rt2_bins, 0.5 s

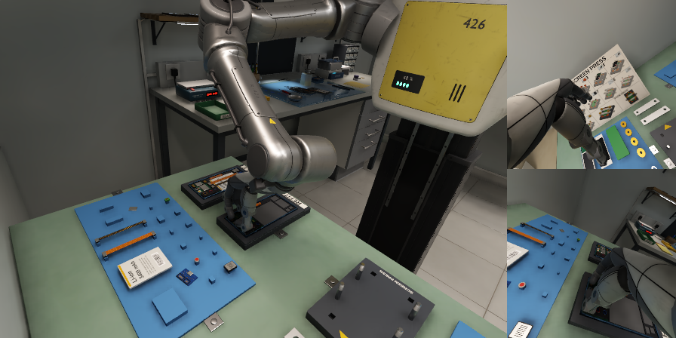R 549 -141 827, 19 -5 -98, -11 -99 3, 3, tips 17 37 123, 19 65 124, 7 47 80, -11 44 71. L 589 307 1111, 0 0 -100, -100 0 0, 104, tips 9 10 133, 25 -112 135, 7 -113 135, -11 -113 131. Base. Camera 850 219 1229, -60 -63 -50, -75 65 7

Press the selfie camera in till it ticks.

0 127 139 131 180 131 143 246 128 128 128 128 128 128 128 128 128 128 128 128 128 128 128 128 128 128 0 128 128 128 128 128 128 128 128 128 128 128 128 128 128 128
